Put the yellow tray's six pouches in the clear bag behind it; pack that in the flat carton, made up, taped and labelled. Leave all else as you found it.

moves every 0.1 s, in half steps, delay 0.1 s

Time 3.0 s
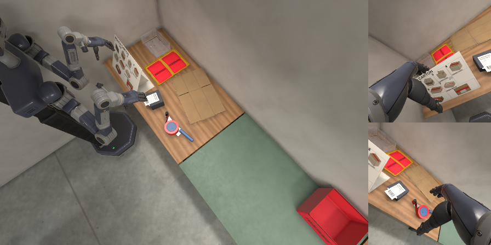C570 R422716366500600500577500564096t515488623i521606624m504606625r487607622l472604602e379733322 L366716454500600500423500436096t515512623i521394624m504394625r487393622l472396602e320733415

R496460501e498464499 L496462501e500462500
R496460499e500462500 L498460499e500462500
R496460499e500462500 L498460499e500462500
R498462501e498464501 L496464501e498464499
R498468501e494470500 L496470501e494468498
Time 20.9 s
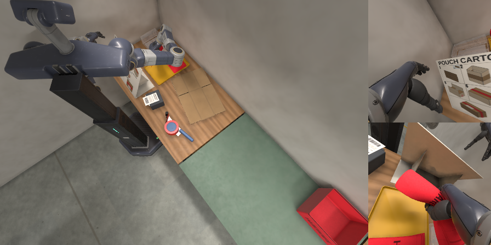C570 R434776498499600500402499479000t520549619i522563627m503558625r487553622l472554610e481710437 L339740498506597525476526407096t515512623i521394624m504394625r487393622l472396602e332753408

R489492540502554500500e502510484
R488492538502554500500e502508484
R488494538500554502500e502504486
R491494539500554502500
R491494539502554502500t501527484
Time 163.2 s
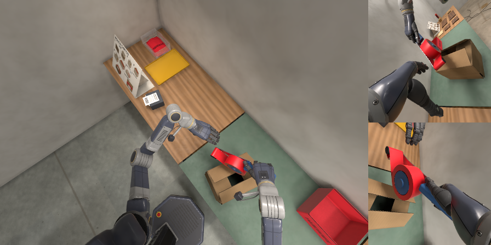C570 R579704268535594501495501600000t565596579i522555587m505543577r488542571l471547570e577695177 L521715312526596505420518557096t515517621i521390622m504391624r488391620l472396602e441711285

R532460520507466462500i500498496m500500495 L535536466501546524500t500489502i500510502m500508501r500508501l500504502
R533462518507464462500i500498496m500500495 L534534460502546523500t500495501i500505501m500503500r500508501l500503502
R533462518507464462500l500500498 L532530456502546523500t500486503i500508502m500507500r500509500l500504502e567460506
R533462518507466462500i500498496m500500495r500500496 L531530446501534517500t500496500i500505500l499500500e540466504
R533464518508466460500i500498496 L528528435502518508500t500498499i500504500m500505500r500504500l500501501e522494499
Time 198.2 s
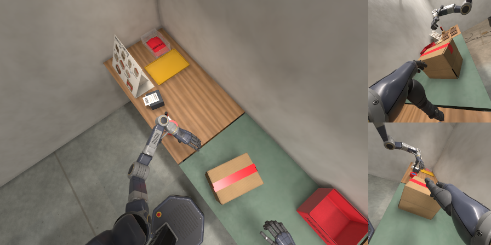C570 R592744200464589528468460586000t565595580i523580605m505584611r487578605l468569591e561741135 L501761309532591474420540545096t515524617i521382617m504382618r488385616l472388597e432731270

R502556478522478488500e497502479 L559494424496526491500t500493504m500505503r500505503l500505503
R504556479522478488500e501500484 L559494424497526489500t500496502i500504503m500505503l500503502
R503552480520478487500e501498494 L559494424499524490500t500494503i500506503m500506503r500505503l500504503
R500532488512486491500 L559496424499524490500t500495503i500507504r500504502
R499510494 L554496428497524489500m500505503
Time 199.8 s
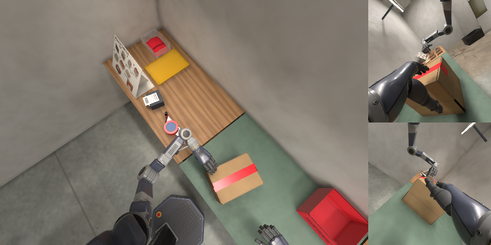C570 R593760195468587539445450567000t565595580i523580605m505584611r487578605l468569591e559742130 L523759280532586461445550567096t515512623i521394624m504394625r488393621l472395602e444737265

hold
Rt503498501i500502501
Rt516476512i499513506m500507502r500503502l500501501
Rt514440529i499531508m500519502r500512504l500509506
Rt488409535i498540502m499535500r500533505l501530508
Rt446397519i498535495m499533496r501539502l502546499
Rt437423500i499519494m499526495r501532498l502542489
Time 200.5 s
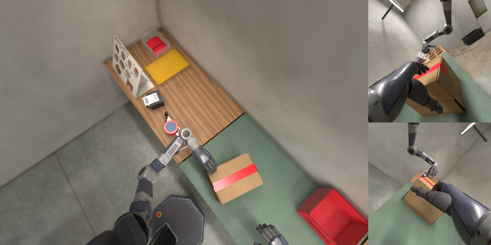C570 R593760195468587539445450567049t579543608i522610613m505603614r487592611l468580598e559742130 L523759280532586461445550567096t515512623i521394624m504394625r488393621l472395602e444737265

Rt455457488i499508496m500514495r501519494l501525486
Rt481483490m500507498r500512494
Rl500505495
B501502498
B504511492
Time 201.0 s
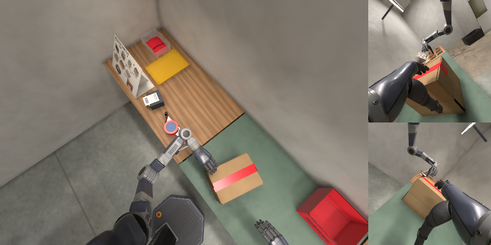C570 R593760195468587539445450567096t516464608i521629607m504630608r487630605l470623586e559742130 L523759280532586461445550567096t515512623i521394624m504394625r488393621l472395602e444737265

Rt499500498l500501499 B509524483
B514536474
B518545468
B520552463
B522555460
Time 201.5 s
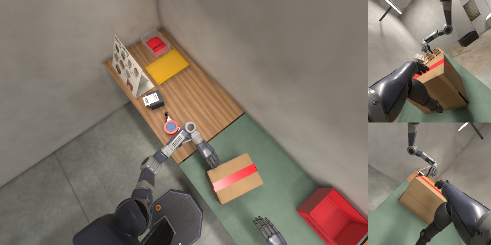C570 R591760200471586541451450571096t515464606i521630607m504630608r487631605l469625583e552742139 L527759290529587459450550571096t515512623i521394624m504394625r488393621l472395602e447737282

B522555460
B521551463
B518544468
B514534475
B509523483
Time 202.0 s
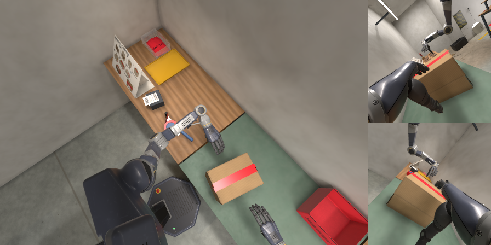C570 R586759213477587544461450578096t515464606i521630607m504630608r487631605l469625583e539742157 L537760312523586455461550577096t515512623i521394624m504394625r488393621l472395602e456737314

B504511492
hold
hold
hold
hold
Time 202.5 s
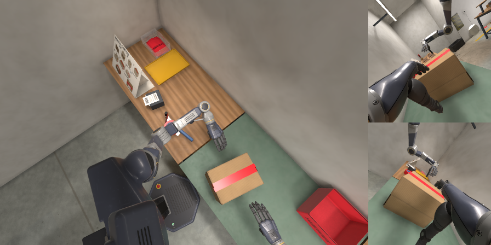C570 R586759214479586545464450579096t515464606i521630607m504630608r487631605l469625583e537742160 L539759314521587455463550578096t515512623i521394624m504394625r488393621l472395602e459738320

hold
hold
hold
hold
hold
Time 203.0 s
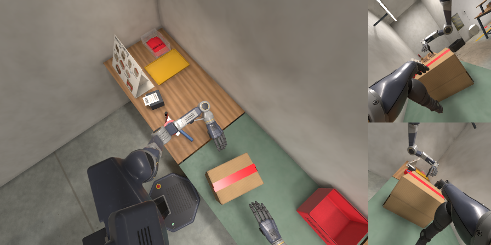C570 R586760215479587545464450579096t515464606i521630607m504630608r487631605l469625583e537742161 L539759315521586454463550578096t515512623i521394624m504394625r488393621l472395602e459737320

R496532505509500505500t500502503i500498503m500498503r500497502l501498503 L504532489491500495500
R491566514518500508500t500509508i500491508m500491508r500491508l503492509 L509566478482500492500
R491578516522500509500t500512510i500488510m500488510r500488510l503490511 L513578473478500491500
R493576515522500509500t500511508i500487510m500487510r500488509l502490510 L512576474478500489500
R493574515522500509500t501508505i500488508m500487508r500487508l500489509 L512576474480502490500
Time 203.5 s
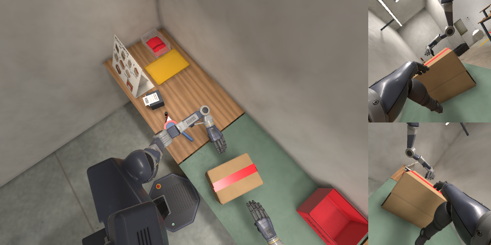C570 R585771217474580555467439572096t515471613i521622613m504623615r487623611l471619591e536743163 L542771311525579445466561572096t515512623i521394624m504393625r488393621l472395602e462740316

R490572518520500508500i500487508m500487507r500488507l500489508 L513574473482502490500
R483558528511502505500t500503502i501494504m500494503r500494504l500496503 L515558465489500495500
R478542537t500503502i501494503m500495502r500496502l500496503 L517542459
R479526535t500505503i500497501m500498501r500498501 L514526462
R483514526t500507504m499500500 L509512471
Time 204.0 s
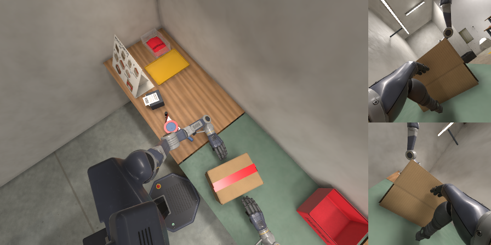C570 R582788225470569565471428563096t515480619i521608623m504608624r487609620l472607600e539742168 L546788301529569434471572563096t515512623i521394624m504393625r488393621l472395602e472740313

R488506519t500508502i500494502m500496501 L507504479
R491502514t500501500i500501500m500499500 L505502485
R493500508t500505501i500499500 L504502489m499499501
Rt500500501i500504499m500503500
Rm500504500 L501502490502500501500
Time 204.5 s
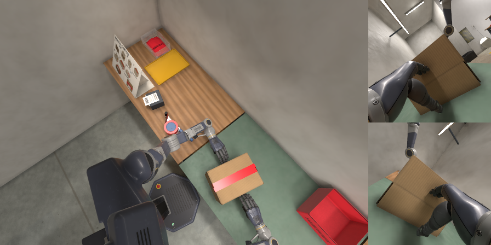C570 R579790229470569566472427563096t515487622i521602625m504603625r487607621l472604602e538743170 L548790297530569434471573562096t515512623i521396625m504396625r488393621l472395602e473741311

Ri500506498m500505500 L501504490i500497499m499497500
Rm500505500 Lm499496500
Ri500507498m500506500 Li500496498m499495499
R494500506i500507497 L503500490i501495498m499494499
R494482506498498506500i500508497m500507500 L501482490500500506500e488502505
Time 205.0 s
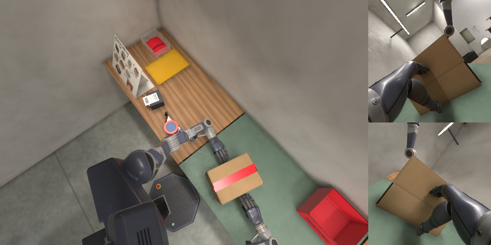C570 R579790229470569566472427562096t515488623i521602625m504603625r487607621l472604602e538743170 L548790297531568433472573562096t515512623i521397625m504396626r488393621l472395602e473741310

R492460506498498512500m500508500 L499462489495500511500i501494498m499493499
R488452505495500515500i500509496m500509499 L497454489489500513500m499492499
R486456504493500523500i500509496m500510499 L496454486486500519500
R484458505492500531500m500510498 L493456483482500526500i500494497m499491499
R482458505490500539500i501509496m500511498e493504496 L493458483477500533500i500495498
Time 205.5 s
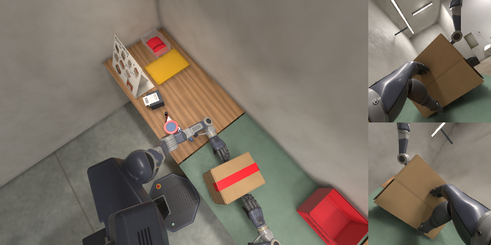C570 R578780229461565566482425564096t515488623i521604625m504603626r487607621l472604602e535745170 L547780296525565428464575555096t515512623i521396624m504397626r488393621l472395602e469742311

R480460504487500548500m500512498 L491460482472498542500i500496498m499490498
R478460504483502555500m499512498 L488460479470498549500i500501501
R474464502480504559500i501507497m499513498 L486464479467498552500i500503501m499489498
R474472502480504559500 L486472479467496552500i500504502
R478480504480502559500m500513498 L488480479470496556500m500488499e476512488
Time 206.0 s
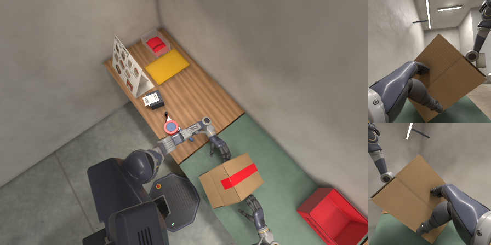C570 R574769228437547562519433571096t515488623i521608623m504604626r487607621l472604602e531747169 L544769294505547412434568532096t515512623i521396624m504397625r488393621l472395602e465745308

R480486504477502560500i500499500m500513498 L490486480470498556500i501500500m500487498
R480492504475502559500i500496502m500514498 L491492481470498556500i500497499m500486498
R482494505475502559500 L493494481472496556500i500496499
R483494507475502559500m501512498 L495494482471498558500m501486498
R483494507473502561500 L495494482471498560500
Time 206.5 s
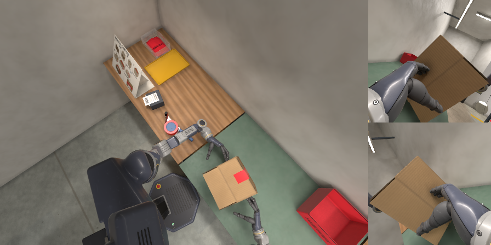C570 R570764228422518560554469578096t515488623i521606624m503608625r487607621l472604602e523751169 L541764291495518402406531510096t515512623i521395624m503395625r488393621l472395602e458749303

R486496510471502560500 L497494482471500560500e482506490
R489496513473500559500m501506499 L503496484471500558500e485502495
R491496514473500561500m501504500 L505496485473500559500m500492500
R493496515471500560500m501502501e492500493 L507496483473500561500
R497498516471500560500m501501501 L511498485473500561500m500496501
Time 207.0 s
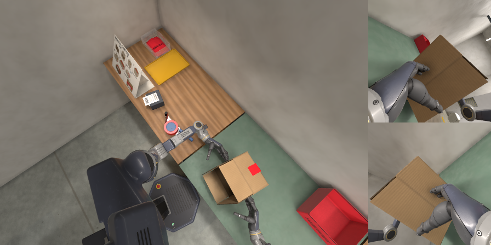C570 R571762228426489566563523574096t515488623i521606624m504613623r487607621l472604602e515753169 L542762291501490401403477501096t515512623i521394624m504388624r488393621l472395602e452751299

R499502516471498560500m500500501 L513502485473500561500m501499501
R502508520473498561500m500500501 L517506486473502561500m501502501
R506510521473498559500m500500501 L518510489473502559500m501505502
R506516521474498557500m500501501 L518516491474502557500m501507502e515486534
R506524521474498555500 L519524491473504554500m500507502
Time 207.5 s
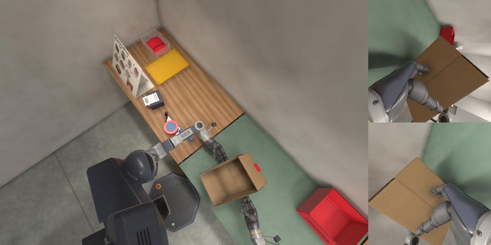C570 R575763231441472576539572557096t515488623i521606624m504608625r487607621l472604602e516753168 L547763292520473406431428506096t515512623i521394624m504385624r488393621l472395602e452750300

R509538519475496553500 L519536491473504552500m500507502
R509544519479496548500 L519542491475504547500m500505502
R502528515488498532500m500502500 L514526490483502528500m500503501
R495508511m500502501 L504506487
Rm500501501 L498498485494502500500
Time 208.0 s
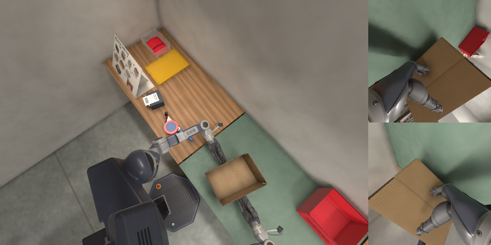C570 R580772234455468583505592538096t515488623i521606624m504608625r487607621l472604602e524750167 L552772294534468411468408521096t515512623i521394624m504397626r488393621l472395602e458746308

Rm500500501 L498496487m500496500
Rm500499501 Lm500494500
R491498508505498504500m500498501 L502498488m500493500
R496518511500498515500 L505520489491502510500m500492500
R502544513493498529500m500498501 L511544493484502524500m500492500
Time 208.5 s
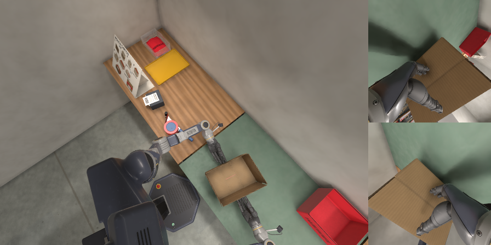C570 R579772234455468583504593537096t515488623i521606624m504609625r487607621l472604602e525750167 L552772294534468411469407522096t515512623i521394624m504398625r488393621l472395602e458746308

R502552513493498529500m500499501 L511550491484502524500m500492500
R498546512496500520500 L509544490488500517500
R495532511499500510500m500501501 L504532489491500508500
R491518508m500503501 L500518487
R489508507m500505501 L500506487m500499501
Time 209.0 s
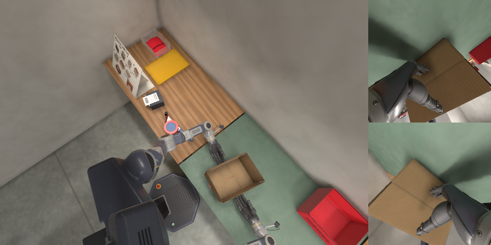C570 R582785236461468586487595530096t515488623i521606624m504602625r487607621l472604602e533746169 L555785295540468414486405529096t515512623i521394624m504391625r488393621l472395602e467742311

Rm500507501 L500500487
Rm500508500
Rm500508500 L500498487m499494500
Rm500509499
R496496501m500510499 L497498495m499493500
R499496489 L491496508
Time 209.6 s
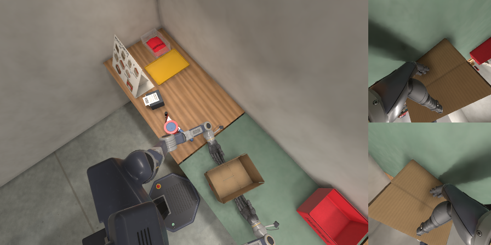C570 R582786235460468586487595529096t515488623i521606624m504603626r487607621l472604602e534745170 L555786295539468414486405529096t515512623i521394624m504396626r488393621l472395602e468742311

R508490467507500498500m499509499 L479488527498500493500m499493499
R517476445510500488500m499500499 L468476549504500487500m500500499e481492521
R512456435516500476500m500495500 L457458550508500473500m500504500e461498517
R500440433522500463500 L449438543513502460500e446506504
R488428438529498453500 L444428531517502447500e446512492
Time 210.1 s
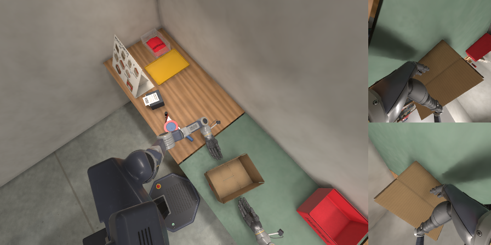C570 R585781225457465583496593536096t515488623i521606624m504610625r487607621l472604602e534745166 L548781304535466413475407527096t515512623i521394624m504391625r488393621l472395602e463742314

R481422446537494449500m500498500 L445424521517504438500e454512486
R479428460540492447500m500499500 L455428511516506436500
R481436473538492447500e486506491 L466434502516508436500
R483440480538490447500e496500492 L473440498518512436500
R483444480538488445500 L477444499518512436500
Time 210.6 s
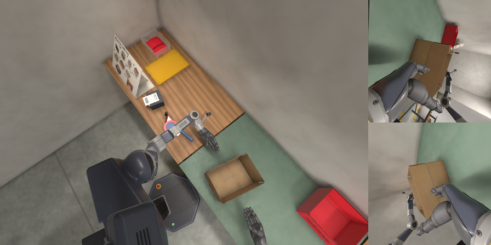C570 R580761211436467570534569564096t515488623i521606624m504606625r487607621l472604602e526748161 L535761309512467406429432515096t515512623i521394624m504393626r488393621l472395602e452745310

R486446483539486443500 L479446500518516435500
R490448486537482442500e529482480 L481448500521518433500
R495450488536480440500e540470460 L488450505523520434500
R499452489534480439500e546460454 L492452504524522436500
R500468494523486459500e533470468 L496466501518514457500
